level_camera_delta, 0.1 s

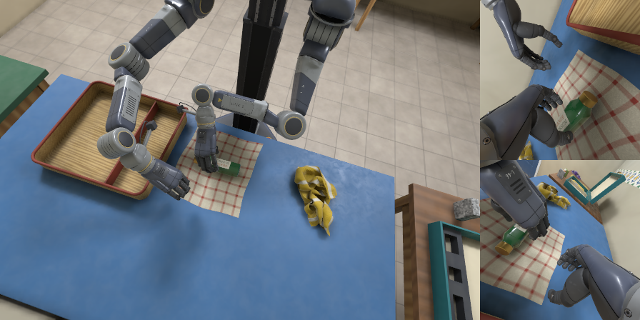R -150 733 269, 0 100 0, 94 0 -35, 54, tips 15 12 124, 21 81 125, 4 81 125, -12 82 122, -27 84 109. L -33 759 374, 40 91 -13, 32 -1 95, 59, tips 15 -10 125, 21 -83 126, 4 -84 126, -12 -83 122, -28 -86 110. Base. Camera 817, 8 89 44, 100 -9 0

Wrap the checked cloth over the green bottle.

R500501499t500500500i500500500m500500500r500500500l500500500 L501477492502509501501t500500500i500500500m500500500r500500500l500500500 B500500500
